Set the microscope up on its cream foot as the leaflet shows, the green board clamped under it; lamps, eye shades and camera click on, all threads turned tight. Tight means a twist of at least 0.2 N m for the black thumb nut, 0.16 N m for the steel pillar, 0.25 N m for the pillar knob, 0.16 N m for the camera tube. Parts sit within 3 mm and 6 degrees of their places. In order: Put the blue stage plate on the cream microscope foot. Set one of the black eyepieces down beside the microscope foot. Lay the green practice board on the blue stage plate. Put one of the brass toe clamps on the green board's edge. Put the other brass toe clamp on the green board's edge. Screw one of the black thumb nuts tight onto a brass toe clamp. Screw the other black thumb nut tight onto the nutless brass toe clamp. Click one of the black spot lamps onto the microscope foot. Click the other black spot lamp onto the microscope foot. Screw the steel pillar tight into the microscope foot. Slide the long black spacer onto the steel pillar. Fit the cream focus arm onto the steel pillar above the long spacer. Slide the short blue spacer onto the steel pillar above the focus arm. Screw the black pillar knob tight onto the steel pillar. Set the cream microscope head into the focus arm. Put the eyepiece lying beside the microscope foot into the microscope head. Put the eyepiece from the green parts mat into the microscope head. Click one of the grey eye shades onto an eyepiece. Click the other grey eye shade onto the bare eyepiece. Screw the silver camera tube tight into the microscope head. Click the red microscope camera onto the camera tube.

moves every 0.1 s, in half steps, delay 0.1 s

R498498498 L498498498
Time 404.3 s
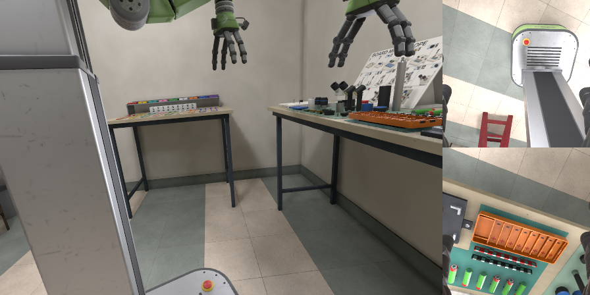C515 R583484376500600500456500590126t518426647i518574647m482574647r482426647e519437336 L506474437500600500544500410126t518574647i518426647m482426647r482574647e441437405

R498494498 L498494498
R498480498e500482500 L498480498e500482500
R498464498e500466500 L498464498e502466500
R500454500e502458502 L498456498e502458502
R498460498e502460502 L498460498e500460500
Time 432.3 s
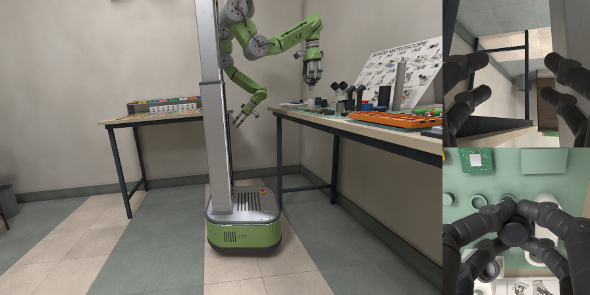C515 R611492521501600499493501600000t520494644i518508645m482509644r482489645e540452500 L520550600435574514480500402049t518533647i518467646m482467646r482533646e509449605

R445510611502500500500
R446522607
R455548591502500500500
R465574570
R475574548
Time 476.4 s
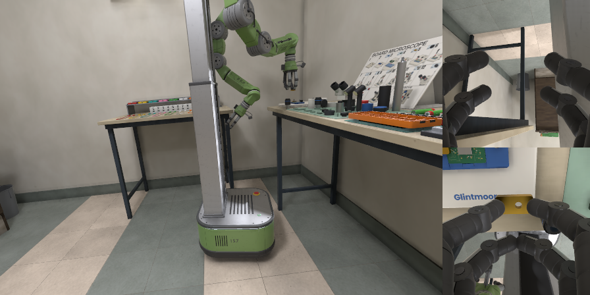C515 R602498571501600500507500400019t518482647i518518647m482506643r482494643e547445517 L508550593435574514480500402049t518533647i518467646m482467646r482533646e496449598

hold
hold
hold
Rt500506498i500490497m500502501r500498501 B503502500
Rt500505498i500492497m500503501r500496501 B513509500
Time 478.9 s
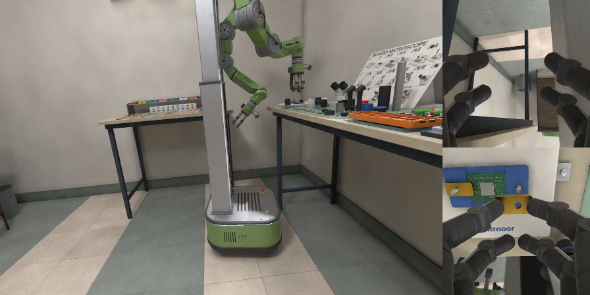C515 R615502578501600500507500400019t518482647i518517647m482509644r482491644e559446524 L520550600434574514480500402049t518533647i518467646m482467646r482533646e508449605

hold
R500508498
R499524496
R499538496500500502500
R499542496502500502500
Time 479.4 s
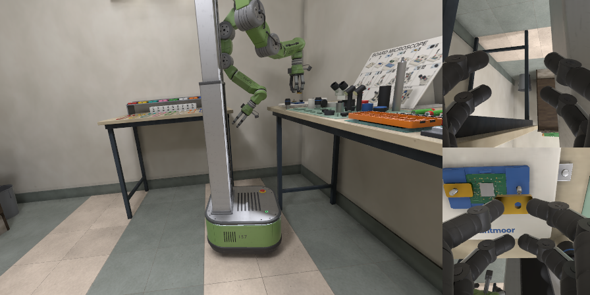C515 R615505578501600500507500400019t518482647i518517647m482509644r482491644e559447524 L520550600435574514480500402049t518533647i518467646m482467646r482533646e508449605

R499536496i500491497m500499500
R499530496t500507497i500490496m500498499r500502499
R498526498t500506498i500492497m500499500r500501500
R497526496t500505498m500501500r500499500
R500518498
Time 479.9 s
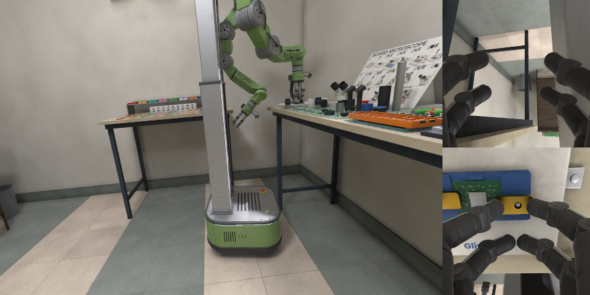C515 R615514577500600501507501400019t518482646i518517647m482508644r482491644e559449523 L520550600435574514480500402049t518533647i518467646m482467646r482533646e508449605

R500508498
hold
hold
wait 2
Rt500504499i500494498m500501501
Rt500501500i500499499m500506502r500494502
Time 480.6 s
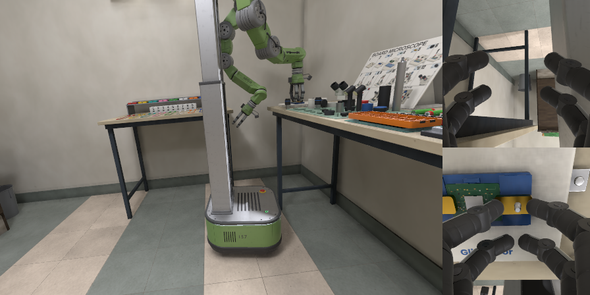C515 R615517577500600501507501400019t518482646i518517647m482509644r482490644e559449523 L520550600434574514480500402049t518533647i518467646m482467646r482533646e508449605

Rt500497500i500504500m500512502r500489502
R498500498t500495500i500506500m500512502r500488502
Rm500509501
hold
hold
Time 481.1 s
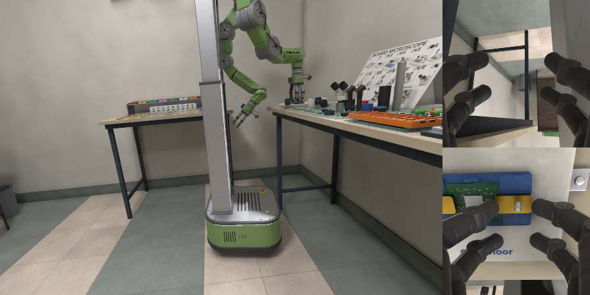C515 R615517577500600501507501400030t518477647i518523646m482523647r482477646e559449523 L520550600434574514480500402049t518533647i518467646m482467646r482533646e508449605

hold
R499486494500502500500
R499464484500504500500
R498450458500510500500
R492450422500520500500
R489456394498528500500
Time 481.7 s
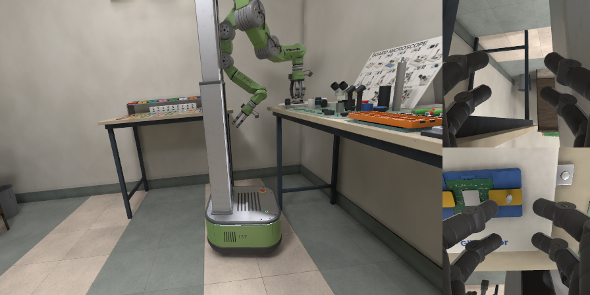C515 R615511573500600502503502400030t518477647i518523647m482523647r482477646e557449520 L520550600434574514480500402049t518533647i518467646m482467646r482533646e508449605

R488464380498530500500
R489474376498532502500
R491486373498532502500
R491496373496530503500
R489500374496530501500
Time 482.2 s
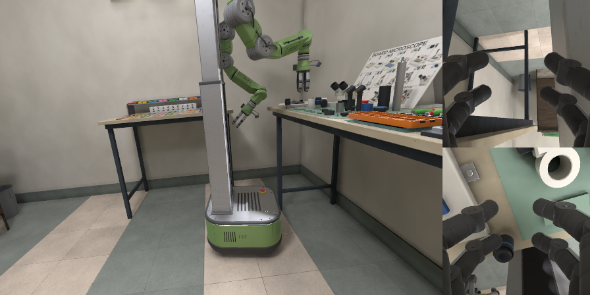C515 R612502543501600502476502403030t518477647i518523647m482523647r482477646e545452505 L520550600434574514480500402049t518533647i518467646m482467646r482533646e508449605

R489504374496530501500
R489508374496532501500
R489518376498532500500
R490530378498532500500
R490540382496530501500
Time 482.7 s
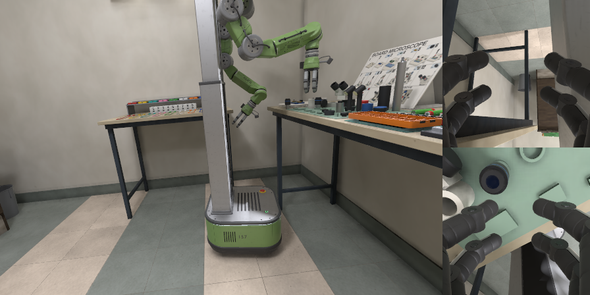C515 R609503509501600502449502414030t518477647i518523647m482523647r482477646e533452498 L520550600435574514480500402049t518533647i518467646m482467646r482533646e508449605

R490548388496530501500
R491548404496526501500
R495540424498520500500
R496526450498514500500
R497512476
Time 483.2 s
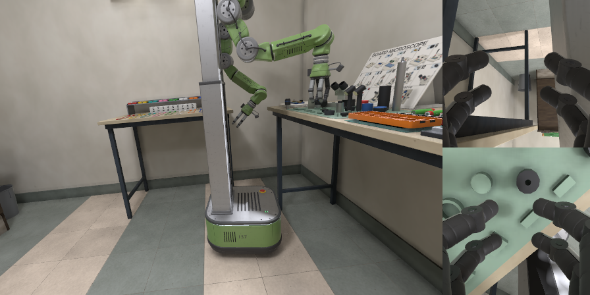C515 R607515481500600501429501430030t518477647i518523647m482523647r482477646e532454498 L520550600435574514480500402049t518533647i518467646m482467646r482533646e508449605

hold
hold
hold
hold
R502516502
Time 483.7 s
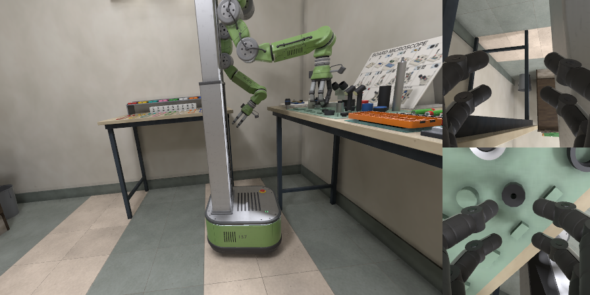C515 R607516479500600500428500431030t518477647i518523647m482523647r482477646e532455498 L520550600435574514480500402049t518533647i518467646m482467646r482533646e508449605

R504532501
R504534499
R502526500
R498516500
hold
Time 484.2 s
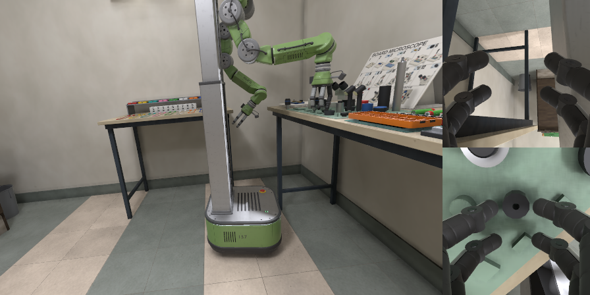C515 R607523480500600500428500431030t518477647i518523647m482523647r482477646e533456498 L520550600435574514480500402049t518533647i518467646m482467646r482533646e508449605

hold
hold
hold
Rt500503500i500497500m500497500r500502500
Rt500505500i500495500m500495500r500504500
Rt500505500r500504500
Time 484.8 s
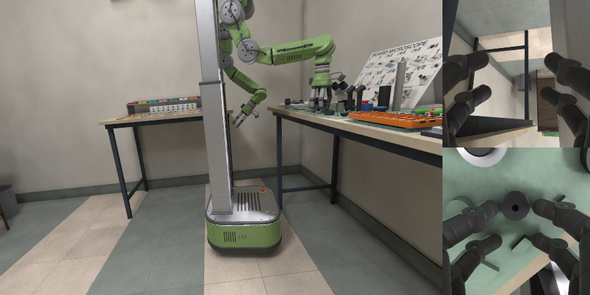C515 R607523480500600500428500431026t518479647i518521647m482521647r482479646e533456498 L520550600435574514480500402049t518533647i518467646m482467646r482533646e508449605

Rt500504500i500496500m500496500r500504500
Rt500502499i500497499m500497499r500502499
Rt500506498i500491497m500492497r500507498
R500500500t500509496i500486494m500488495r500512495
Rt500510496i500485494m500488495
R500496500i500486495m500490496
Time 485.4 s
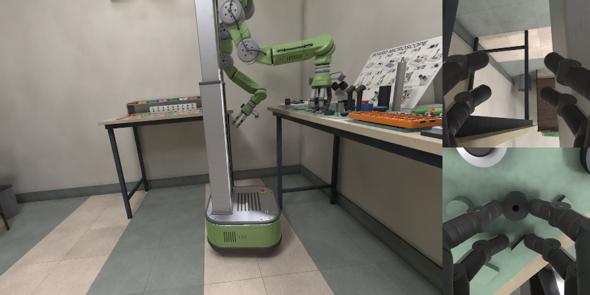C515 R607523479500600500428500431020t518482646i518518646m482514645r482489643e533456498 L520550600435574514480500402049t518533647i518467646m482467646r482533646e508449605

R500482502r500503499
R501468504m500493497r500501500
R500476502m500497499
R500490500
hold
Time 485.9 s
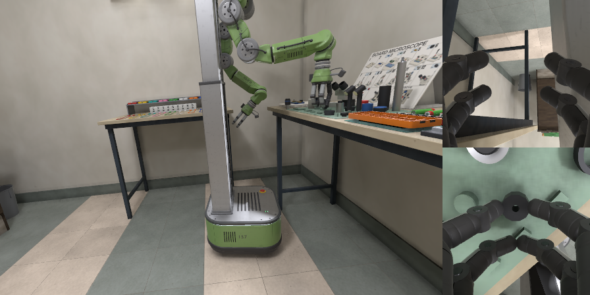C515 R607519480500600500428500431020t518482646i518518646m482507642r482493642e532455498 L520550600435574514480500402049t518533647i518467646m482467646r482533646e508449605

hold
R502486528500482500500
R504470562500462500500
R506456593500444500500
R508450611500432500500
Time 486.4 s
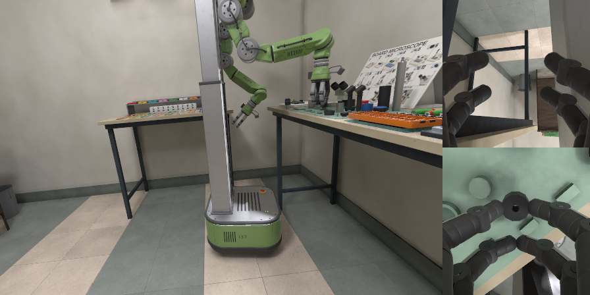C515 R608516486500600500438500422020t518482646i518518646m482507642r482493642e532454498 L520550600434574514480500402049t518533647i518467646m482467646r482533646e508449605

R510452622500424500500
R512464628502422502500
R511478633502422502500
R511490635502422502500
R511498636504424501500
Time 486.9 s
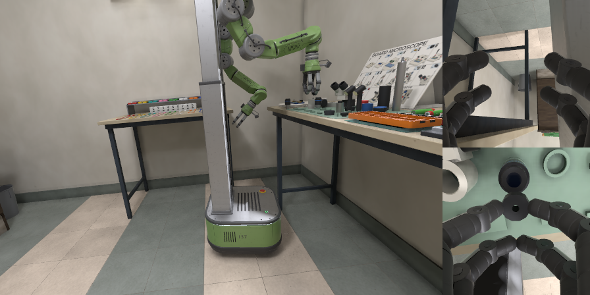C515 R611505518500600499501499400020t518482646i518518646m482507642r482493642e537451499 L520550600435574514480500402049t518533647i518467646m482467646r482533646e508449605

R511500636504424501500
R511498636502424502500
R511498636502424502500
R511500635504424501500
R511498635504424499500
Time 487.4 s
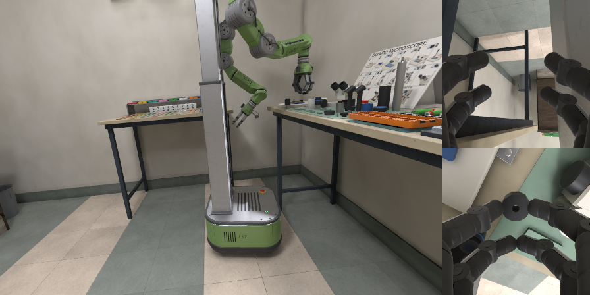C515 R614505554499600499565500424020t518482646i518518646m482507642r482493642e552448511 L520550600435574514480500402049t518533647i518467646m482467646r482533646e508449605

R511498635504424499500
R510498629504428499500
R507498607504440499500
R506498578504454499500
R504498540504474499500
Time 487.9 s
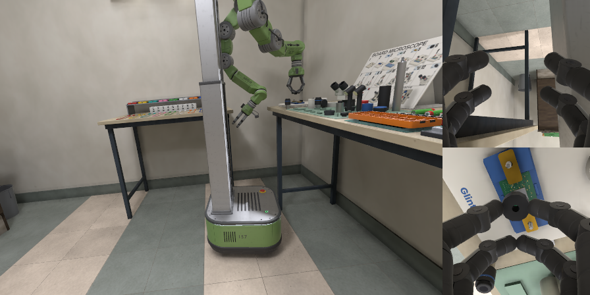C515 R617505588499600499598501479020t518482646i518518646m482507642r482493642e565439533 L520550600435574514480500402049t518533647i518467646m482467646r482533646e508449605

hold
R498498498
hold
R500500498
R500510498
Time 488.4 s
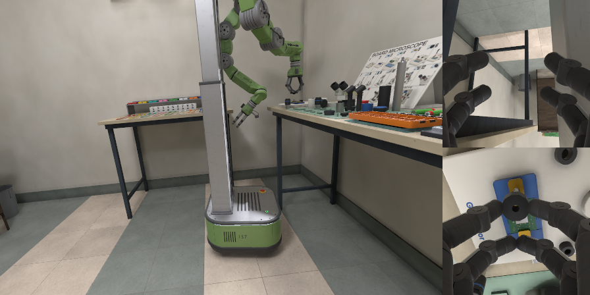C515 R617505594499600500600501491020t518482646i518518646m482507642r482493642e567437536 L520550600435574514480500402049t518533647i518467646m482467646r482533646e508449605

R500520498
R497524496
R499522496
R497522496
R498522498
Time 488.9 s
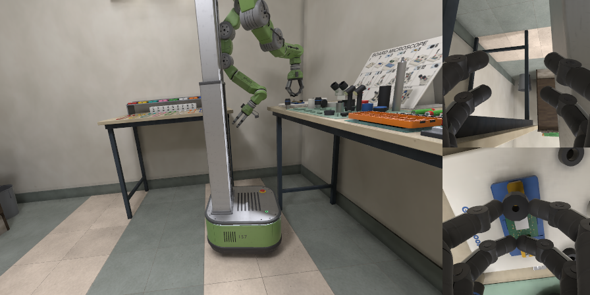C515 R617510593499600500600501491020t518482646i518518646m482507642r482493642e567438536 L520550600434574514480500402049t518533647i518467646m482467646r482533646e508449605

R498522498
R498520498
R500510498
hold
hold
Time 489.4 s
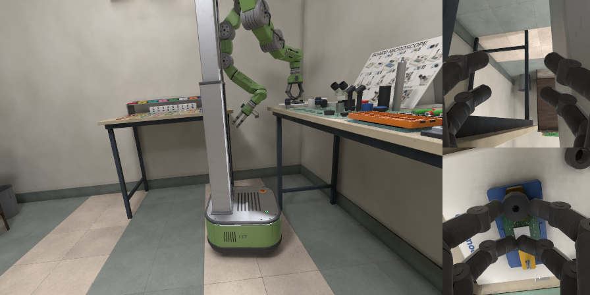C515 R617515593499600500600501491020t518482646i518518646m482507642r482493642e567439537 L520550600434574514480500402049t518533647i518467646m482467646r482533646e508449605

R492500500500550502500
R484500503500598502500
R483500507500618500500
R484500511500618500500
R488500513500618500500
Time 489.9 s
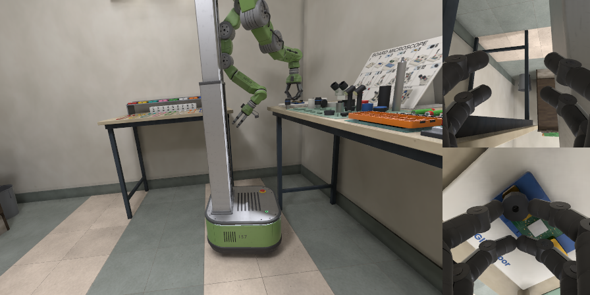C515 R615515594499600501579502438020t518482646i518518646m482507642r482493642e566440536 L520550600435574514480500402049t518533647i518467646m482467646r482533646e508449605

R491500514500620500500
R495500517500620500500
R499500516500618500500
R503500516500618502500
R507500515500620502500
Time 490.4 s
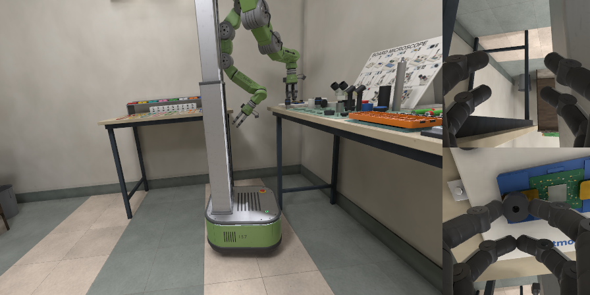C515 R613515599500600502481501402020t518482646i518518646m482507642r482493642e565441538 L520550600435574514480500402049t518533647i518467646m482467646r482533646e508449605

R511500512500620500500
R512500510500620500500
R515500505500618500500
R517500503500618500500
R518500498500620500500
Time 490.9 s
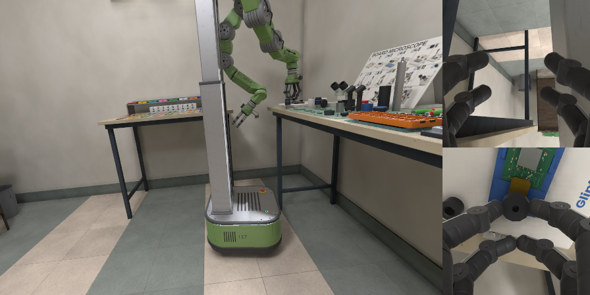C515 R616515602501600501404501473020t518482646i518518646m482507642r482493642e569438543 L520550600435574514480500402049t518533647i518467646m482467646r482533646e508449605

R517500494502620500500
R514500491500620500500
R514500487500618500500
R511500484500618500500
R507500482500620500500
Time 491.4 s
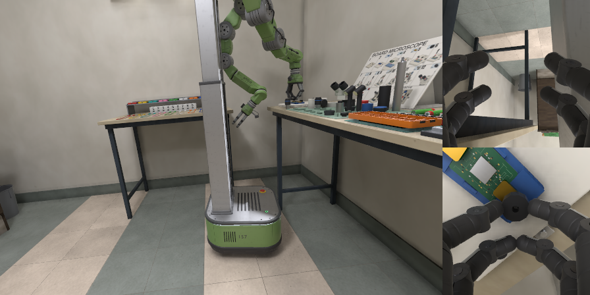C515 R621515601501600500441501581020t518482646i518518646m482507642r482493642e572436543 L520550600434574514480500402049t518533647i518467646m482467646r482533646e508449605

R502500481500618500500
R500500480500618500500
R496500480500620500500
R490500482500620500500
R486500482500618500500
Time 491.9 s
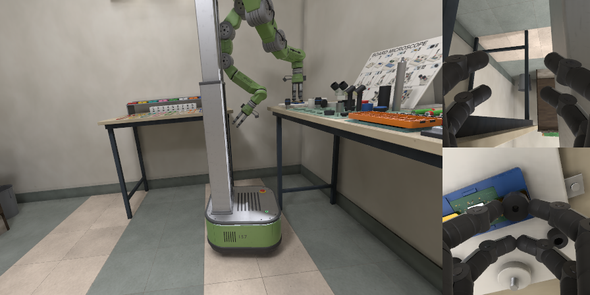C515 R622515596500600499536501593020t518482646i518518646m482507642r482493642e571439540 L520550600434574514480500402049t518533647i518467646m482467646r482533646e508449605

R485500487500610500500
R490500492500570500500
R495500495500526500500
hold
hold
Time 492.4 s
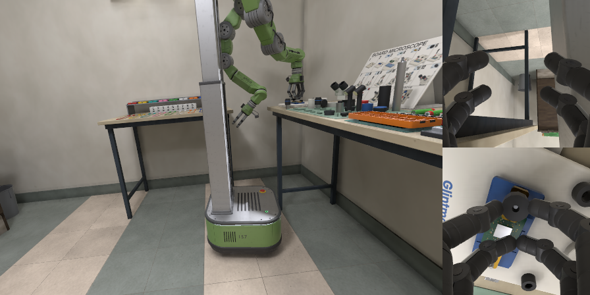C515 R620515594499600500590501544020t518482646i518518646m482507642r482493642e569442537 L520550600434574514480500402049t518533647i518467646m482467646r482533646e508449605

Rt500507498i500490497
Rt500502499i500497499m500499500r500501500
Rt500499500i500501500m500501500r500499500
R498500498498500500500t500499500i500501500m500502500r500498500
Rt500498500i500501500m500502500
R500500500t500497500i500502500m500503500r500497500
hold
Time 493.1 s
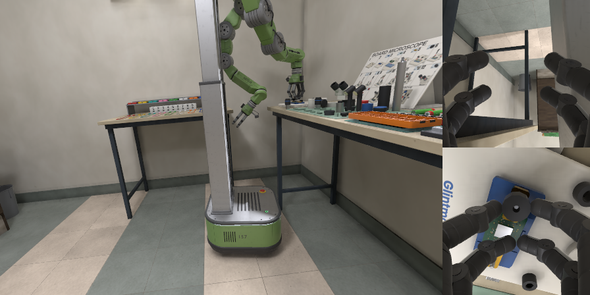C515 R620516594499600499590502544024t518480646i518520646m482508642r482491642e569442538 L520550600434574514480500402049t518533647i518467646m482467646r482533646e508449605

Rt500499500m500503501r500497501
R498498498502498500500m500508502r500493502
R500498498502488500500m500510503r500491503
R502498500500472500500m500509503r500491503
R507498505500440500500t500499500m500506502
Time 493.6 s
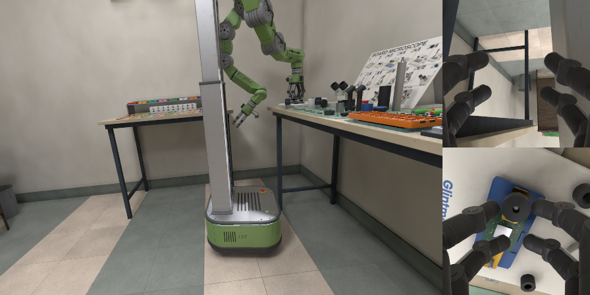C515 R620516594499600500588501547028t518478646i518522646m482516644r482484644e569442538 L520550600434574514480500402049t518533647i518467646m482467646r482533646e508449605

R510500510500408500500
R509500513500394500500r500498501
R505496513502390500500m500501501
R501496514502390500500
R499498515502392500500m500501500
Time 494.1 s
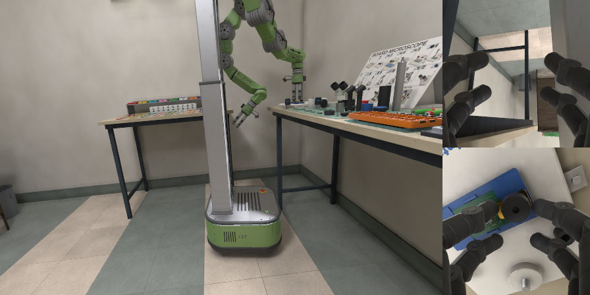C515 R622516597500600499518501598029t518477646i518522646m482522647r482478646e572438542 L520550600434574514480500402049t518533647i518467646m482467646r482533646e508449605

R495498515502390500500
R493498514502390500500
R490496512500390500500
R488498511500392500500
R485498507502390500500
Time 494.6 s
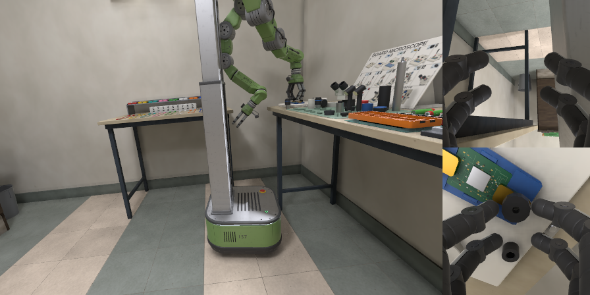C515 R621515601500600500425500567029t518477646i518522646m482522646r482478646e572436544 L520550600434574514480500402049t518533647i518467646m482467646r482533646e508449605

R482498504502390500500
R482498500500390500500
R481498498500392500500
R482500493500392500500
R484498493500390500500
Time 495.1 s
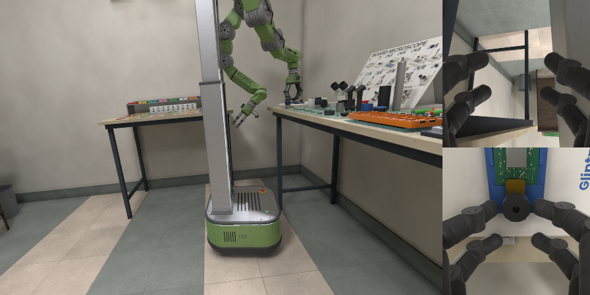C515 R617515602500600500402500482029t518477646i518522646m482523646r482478646e569437543 L520550600434574514480500402049t518533647i518467646m482467646r482533646e508449605

R485498489500390500500
R487500486500392500500
R489500484500390500500
R493498483500390500500
R498498482500392500500e493512485
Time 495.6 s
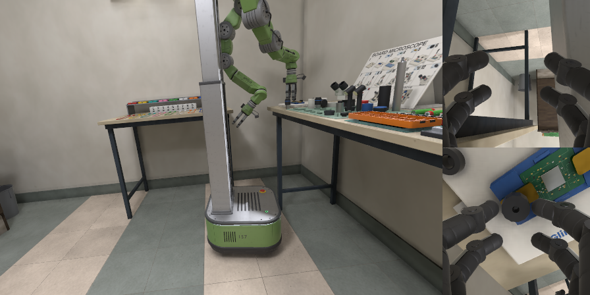C515 R613515599500600500474500403029t518477646i518522646m482523646r482478646e566440539 L520550600434574514480500402049t518533647i518467646m482467646r482533646e508449605

R500500482500390500500
R505500483500390500500
R507498484500390500500
R509500484500390500500
R512500487500390500500
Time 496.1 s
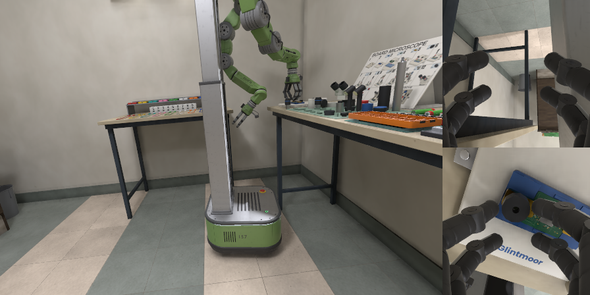C515 R614515595500600500561500420029t518477646i518522646m482523646r482478646e565441537 L520550600435574514480500402049t518533647i518467646m482467646r482533646e508450605

R514498491500392500500
R513498493500398500500
R507498496500436500500
R504500497500476500500
hold
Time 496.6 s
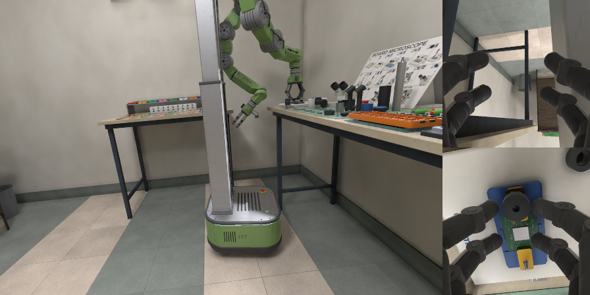C515 R617515594500600500600500498029t518477646i518522646m482523646r482478646e567439537 L520550600434574514480500402049t518533647i518467646m482467646r482533646e508450605

hold
Rt500502500i500498500m500498500r500502500
Rt500504500i500496500m500496500r500505500
Rm500496500
Rt500504500i500496500m500496500
Rt500501500i500497499m500497499r500503499
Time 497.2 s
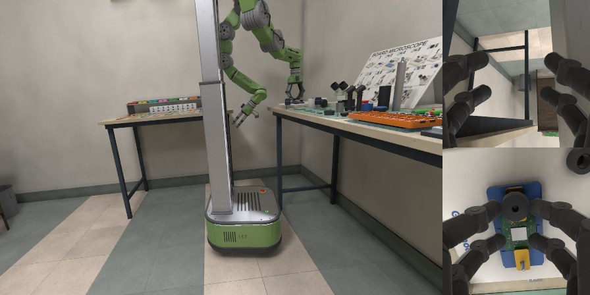C515 R618515593500600500600500498023t518480646i518519646m482519646r482482646e567439537 L520550600434574514480500402049t518533647i518467646m482467646r482533646e508450605

Rt500505498i500491497m500492497r500508497
Rt500509497i500486495m500488495r500513495
hold
R496498499502508500500t500510497i500485495m500492497r500508497
R490498500502546500500t500511497m500495499
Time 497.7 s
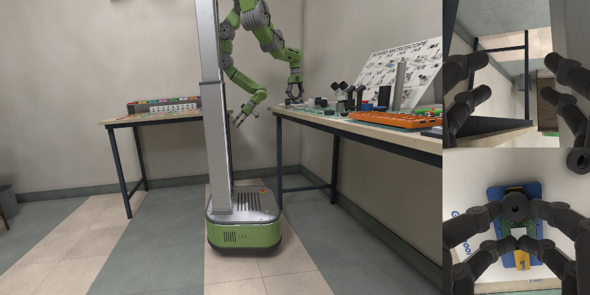C515 R618515593500600500600500497020t518481646i518518646m482508642r482494642e567439537 L520550600434574514480500402049t518533647i518467646m482467646r482533646e508450605

R484498503500588500500
R483498506500608500500
R485498507500610500500t501508497i500486496m500499500r500502500
R488498511500612500500t501506498i500489497m500502501r500499501
R491500514500612500500t500505498i500492497m500504501r500497501
